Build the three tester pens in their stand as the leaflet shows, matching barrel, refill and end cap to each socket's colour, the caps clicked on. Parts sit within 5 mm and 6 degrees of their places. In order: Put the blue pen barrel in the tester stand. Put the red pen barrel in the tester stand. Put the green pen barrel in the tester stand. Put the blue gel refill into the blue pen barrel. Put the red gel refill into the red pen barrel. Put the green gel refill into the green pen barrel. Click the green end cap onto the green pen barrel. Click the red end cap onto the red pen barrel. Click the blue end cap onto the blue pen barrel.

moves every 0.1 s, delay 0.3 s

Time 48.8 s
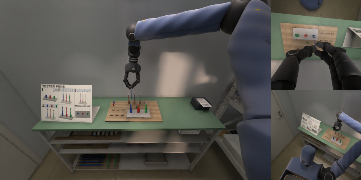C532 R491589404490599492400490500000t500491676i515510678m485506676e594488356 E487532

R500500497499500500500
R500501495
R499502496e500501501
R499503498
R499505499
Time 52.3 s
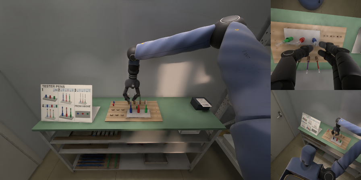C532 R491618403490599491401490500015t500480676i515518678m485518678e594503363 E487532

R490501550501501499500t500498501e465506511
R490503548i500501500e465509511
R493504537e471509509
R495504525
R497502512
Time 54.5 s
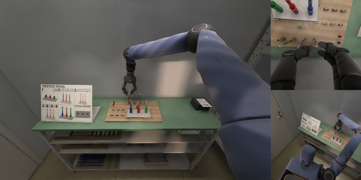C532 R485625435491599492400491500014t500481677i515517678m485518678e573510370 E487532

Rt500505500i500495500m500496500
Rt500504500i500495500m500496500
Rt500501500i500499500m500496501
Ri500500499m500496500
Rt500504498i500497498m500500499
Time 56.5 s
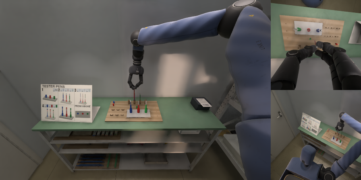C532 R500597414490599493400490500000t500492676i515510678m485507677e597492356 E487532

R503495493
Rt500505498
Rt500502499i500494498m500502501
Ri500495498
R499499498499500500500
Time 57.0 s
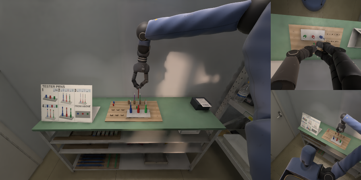C532 R507589404490599493400490500000t500492676i515510678m485507676e607488351 E487532

R500501497497500500500e495497500
R501502497497500499500e495495499
R500502497e498500501
R499504498e500504502
R499506499e501506503
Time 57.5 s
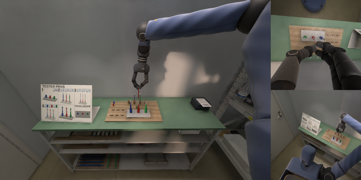C532 R507590403490599490400490500000t500491676i515510678m485508677e606487350 E487532

R499510499e502508504
R499515498e502510506
R499522498e502513507
R499528499e503517509
R500533499e503520510
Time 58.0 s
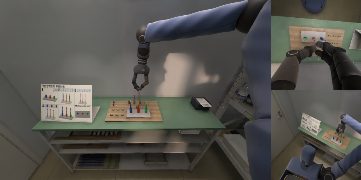C532 R507593403491599489400491501000t500491676i515510678m485508677e605488351 E487532

R500534498e503520510
R499531498i500494498e502518509
R499525499i500495498
R499517498i500494498
R500510498i500495498
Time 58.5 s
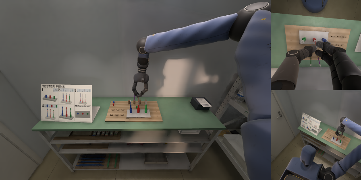C532 R507610403491599488400491501000t500491676i515510678m485508677e605496356 E487532

R500504499
hold
hold
hold
hold
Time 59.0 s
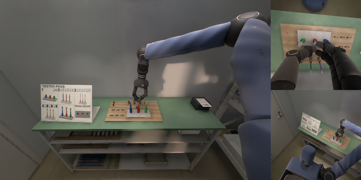C532 R507619403491599489400491501000t500491676i515510678m485508677e605501358 E487532

R499498498t500501500i500497499
Rt500500501i500499500
Rt500499500i500502500m500502500
Rt500498499i500503500m500503500
Rt500496499i500504499m500505500
Rt500490499i500508499m500509500
Rt500492500i500506500m500507501
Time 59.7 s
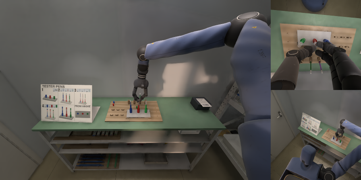C532 R507619403491599489400491501000t500490677i515511679m485509677e606501358 E487532

Ri500504500
Rm500502501
hold
hold
hold
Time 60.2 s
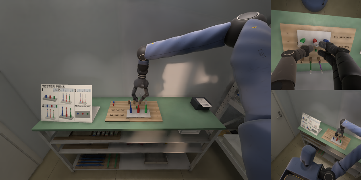C532 R507619403491599489400491501014t500481676i515518678m485517677e606501358 E487532

R500491509i500499500
R502485522
R503488536501500500500e487497504
R505496547502500500500e481501508
R505500550502500500500e478504510
R505502548502500500500e478507511
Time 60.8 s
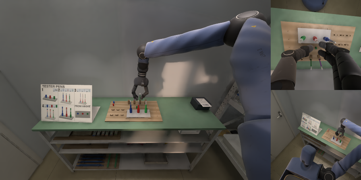C532 R508616407491599489400491500015t500480676i515518678m485518678e604500358 E487532

R503504537e481508510
R503505525502500500500
R501502512
hold
hold
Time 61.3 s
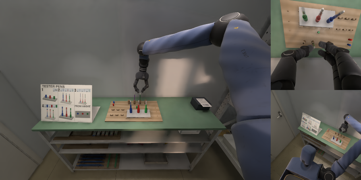C532 R511617432490599490400490500015t500480676i515518678m485518678e593501362 E487532

hold
R498507498
R498516497
R499518497
R499513498
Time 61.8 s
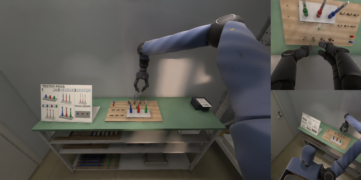C532 R511617436490599491400490500015t500480676i515518678m485518678e592502363 E487532

R499506498
hold
hold
Rt500504500i500496500m500496500
Ri500495500
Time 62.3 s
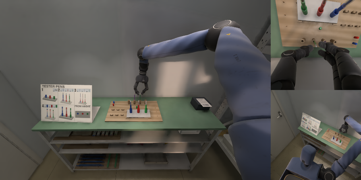C532 R511625435490599491400490500015t500480676i515518678m485518678e593507365 E487532

Rt500505500i500495500m500495500
Rt500505500i500495500m500495500
Rt500504500i500495500m500495500
Rt500504500i500495500m500495500
Rt500504500i500496500m500495500
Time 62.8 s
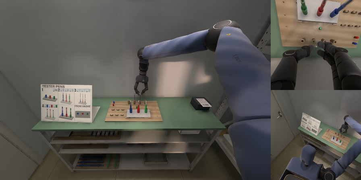C532 R511625435490599491400490500007t500484676i515513678m485514678e593507365 E487532

Rt500502499i500498499m500499499
Rt500504498i500496498m500498499
Rt500506497i500494497m500497498
Rt500506497
R499497498t500506497i500493497m500497498
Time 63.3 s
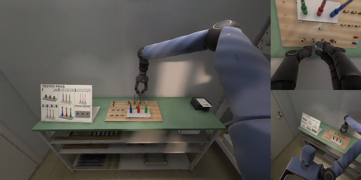C532 R511625435490599491400490500000t500489677i515509679m485508678e593507365 E487532

R500487497t500506498m500498499
R501474495e500487494
R503465488
R506460479
R509461472
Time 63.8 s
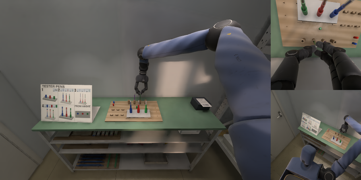C532 R511623435490599491400490500000t500491676i515509678m485505676e593506364 E487532

R511465467e522482483
R512469464e523483482
R513470463e524486481
R512473464e523490482
R510475467e520491484
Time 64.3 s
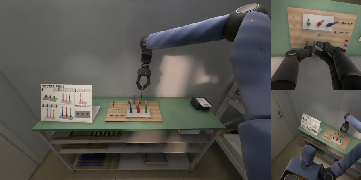C532 R515604424490599492400490500000t500491676i515509678m485505676e603495356 E487532

R509480473
R506486480
R503492489
hold
hold
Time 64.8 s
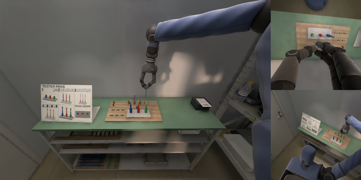C532 R521591406490599493400490500000t500491676i515509678m485505676e616488346 E487532

hold
R497501498499500499500
R495502497498500498500
R495503498
R498503499
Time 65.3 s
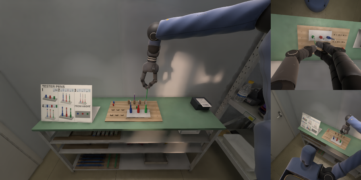C532 R522589404490599491400490500000t500491676i515509678m485505676e617487344 E487532

R500505499
R500507498
R499512498
R499517499e502510505
R500525499e503514507
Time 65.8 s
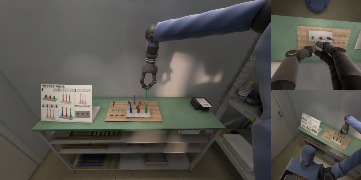C532 R521592404492599490400492500000t500491676i515509678m485505676e615488346 E487532

R501531498e504517508
R502535498e505519509
R502534497e505520509
R501527498e504517507
R500522498e503514506
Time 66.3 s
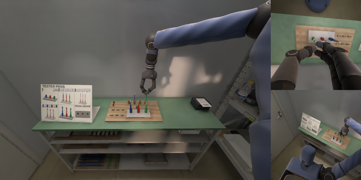C532 R522604404492599490400492500000t500491676i515509678m485505676e615493349 E487532

R499513498
R500506498
R500501499
hold
hold
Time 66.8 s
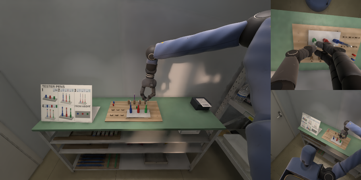C532 R522619403492599489400492500000t500491676i515509678m485505676e616501353 E487532

Rt500504499i500494498
Rt500501499i500498499m500499500
Rt500499500i500501500m500501500
Rt500498500i500502500m500503500
Rt500497500i500503500m500504500
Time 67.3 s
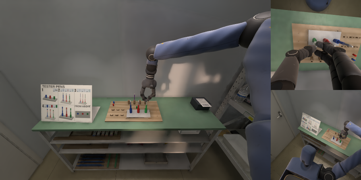C532 R523619403492599490400492500000t500490676i515509678m485505676e616501353 E487532

Rt500496500i500504500m500505500
Rt500492500i500507500m500509501
Rm500508501
Rm500507502
hold
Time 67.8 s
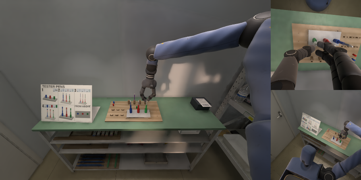C532 R523619403492599490400492500003t500486676i515513678m485510676e616501353 E487532

hold
hold
R497497506t500498500i500502500m500503500
R494497515
R491509524501499500500
R487523528501497501500e477513517
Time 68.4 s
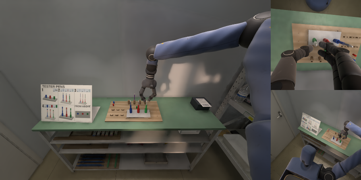C532 R523619403492599490400492500015t500480676i515518678m485518678e616501353 E487532

R481531525501497501500
R474532519502497500500
R470530511502497500500
R470526504502498501500
R476521500
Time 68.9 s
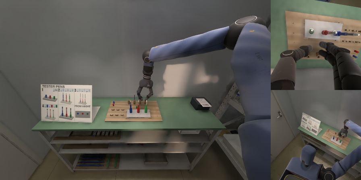C532 R517627416491599489400491497019t500478676i515520678m485520678e606505360 E487532

R484517499e487511508
R492508499e493505504
Re498504502
hold
hold
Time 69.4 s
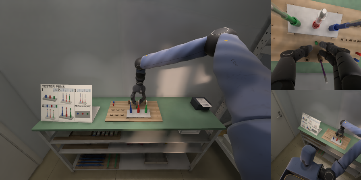C532 R504641419492599491401491494019t500478676i515520678m485520678e594513367 E487532

R499509498500499500500
R498519498
R499522499
R499517499e503519505
R500509498
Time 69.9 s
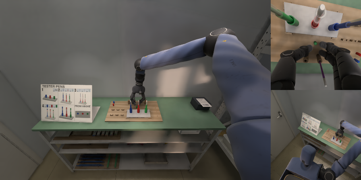C532 R503643419491599491401491493019t500478676i515520678m485520678e594514368 E487532

R500502498
hold
hold
Rt500503501i500495500m500496500
Rt500504500i500494499m500495500
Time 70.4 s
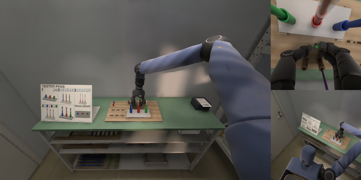C532 R503651419491599491401491493019t500479676i515520678m485520678e594520369 E487532

Rt500505500i500494500m500495500
R499499499t500505500i500494500m500495500
Rt500505500i500495500m500495500
Rt500502500i500498500m500495500
Rt500499500i500500499m500495500
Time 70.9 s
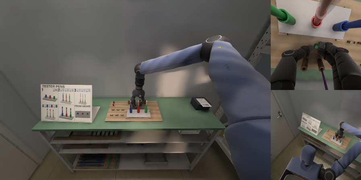C532 R503651419491599491401491493011t500482677i515515678m485516678e594520370 E487532

Rm500495500
Rt500504498i500496498m500499499
Rt500508497i500493498m500497498
Rt500511496i500490497m500496497
Rm500496498
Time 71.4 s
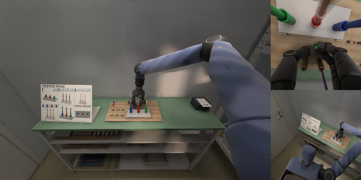C532 R503651419491599491401491493005t500484677i515514678m485509678e594520370 E487532

Ri500489496
hold
Rt500507497
hold
hold
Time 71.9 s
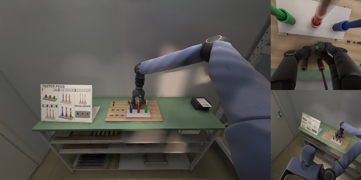C532 R503651419491599491401491493000t500487676i515514679m485505675e594520370 E487532

R499486499
R499472499
R501459498
R503454496e507477490
R506452492e509475488
R511453488e513476486
R517458483e521480484
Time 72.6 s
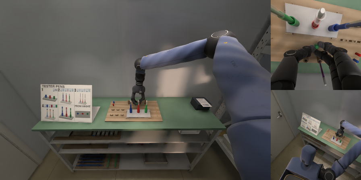C532 R504639419491599491401490493000t500487676i515514679m485504675e596515367 E487532

R524463479e527483482
R528471475e530488481
R529478475e531492481
R523488479
R515495485
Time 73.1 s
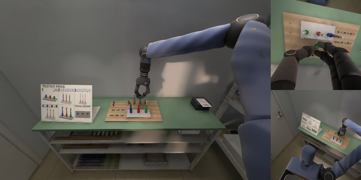C532 R513617411491599492401490493000t500487676i515514679m485504675e607503358 E487532

R507498492
hold
R499499498
hold
hold
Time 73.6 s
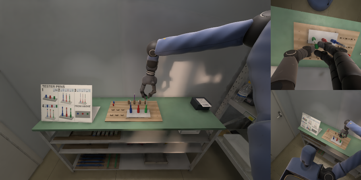C532 R522612403491599491401490493000t500487676i515514679m485504675e618500351 E487532

hold
R500501498
R501504497
R501504497
R500503498
R499503499
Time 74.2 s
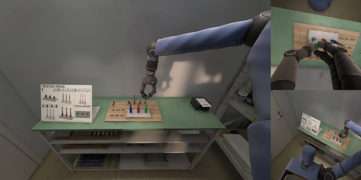C532 R523613403491599491401491493000t500487676i515514679m485504675e619500351 E487532

R499504499t500506498i500488495
R499504499
R499504499
R499504498
R500503498
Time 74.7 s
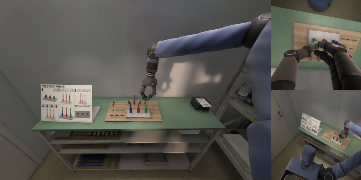C532 R523616402491599491401491493000t500487676i515514679m485504675e619502352 E487532

R500501499
R499500499
hold
hold
Rt500505498i500491497
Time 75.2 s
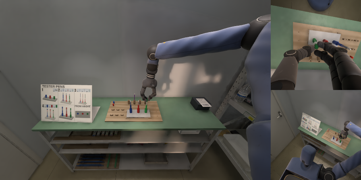C532 R523618402491599491401491493000t500487676i515513678m485504675e619503352 E487532

Rt500502499i500497499
Rt500499500i500501500m500501500
Rt500498500i500502500m500503500
Rt500496500i500503500m500504500
Rt500496500i500504500m500505500
Rt500493500i500506499m500511501
Rt500495500i500504499m500511502
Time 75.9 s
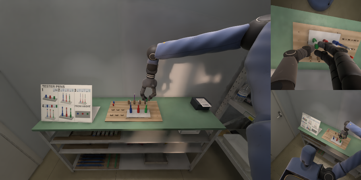C532 R523618402491599491401491493002t500485676i515515679m485505675e619503352 E487532

Ri500502500m500509502
hold
Rm500503501
hold
hold
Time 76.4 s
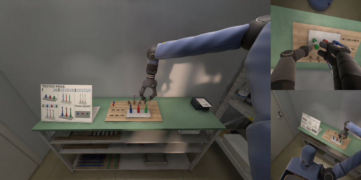C532 R523618402491599491401491493018t500478676i515520678m485518677e619503352 E487532

R500485499e501493496
R497472499e499486494
R485470502500498500500e487486500
R472479507500496500500e472489509
R460495512500495499500
R454509515500494499500
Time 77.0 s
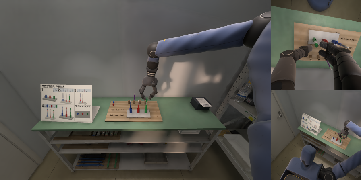C532 R523613402491599491401490493020t500478676i515520678m485520678e619500350 E487532

R453517515499493499500
R454517514500492500500e452508521
R454516513501492500500e452508518
R454517512501492500500e451510517
R454517513501492501500e451513516
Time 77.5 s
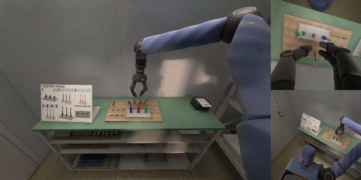C532 R503612409494599489402492483020t500478676i515520678m485520678e597498360 E487532

R454518514501492501500e451514514
R455518514501492501500
R454518514501492501500
R455518514502492501500
R455519513502493501500
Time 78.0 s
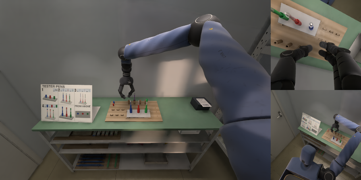C532 R478622417495599488406491468020t500478676i515520678m485520678e570502368 E487532

R458521512501494501500e451521504
R462523512501495501500e454523503
R474522508e469522503
R487519504e484518503
R496511501
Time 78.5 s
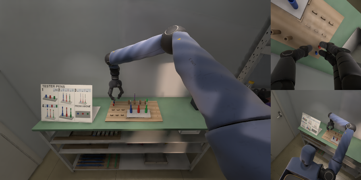C532 R454633425496599487411491455020t500478676i515520678m485520678e542512372 E487532

hold
hold
R499499498501499500500
hold
R500499499500500500500
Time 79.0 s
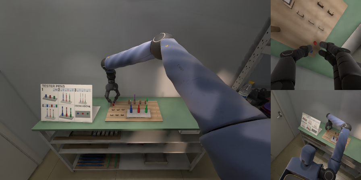C532 R447641428496599488412490453020t500478676i515520678m485520678e534518373 E487532

R500500499
R500509499
R500518499
R500521499
R500517499
